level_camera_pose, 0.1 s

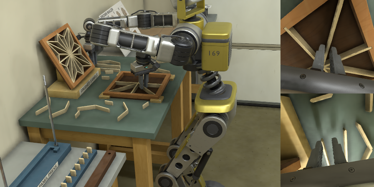R -298 774 2027, 0 100 0, 29 0 96, 22. L -34 785 1721, -5 99 10, -88 0 -48, 13. Base. Camera 815, -3 43 90, 100 6 0
R426694757500600500529500596022 L492696680495599510412500452013 B500500500

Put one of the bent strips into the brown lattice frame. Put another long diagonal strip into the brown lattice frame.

R428693756499600500529500596022 L489690676496600508411500454013
